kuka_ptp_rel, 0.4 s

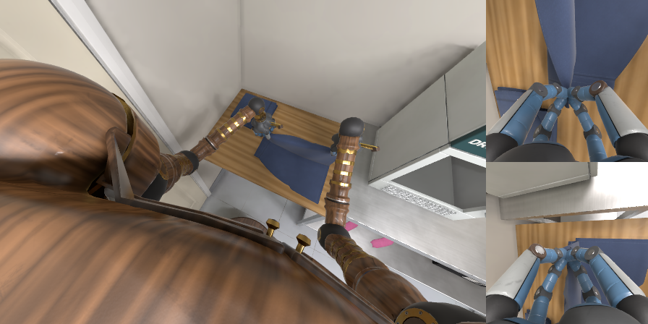R joints 13 18 -27 104 -15 -104 -124, 715 -244 229, 33 -31 -89, -58 67 -45, 5, tips 0 -12 176, 6 -1 173, 3 12 175, -9 -2 174. L joints 52 28 -72 96 32 -85 68, 708 179 135, 26 -21 -94, -72 -69 -5, 2, tips 0 11 173, 9 1 172, 2 -11 173, -11 3 172. Torso joints 568. Base. Camera 94 30 971, 39 20 -90, 46 -89 0

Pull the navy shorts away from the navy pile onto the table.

R: PTP_REL {A1 1.25, A2 -4.58, A3 -0.21, A4 4.18, A5 -1.01, A6 1.49, A7 -1.18}
R: GRIP(0.0)
L: PTP_REL {A1 3.45, A2 -3.10, A3 -2.34, A4 2.36, A5 -3.83, A6 0.79, A7 -1.15}
L: GRIP(0.0)
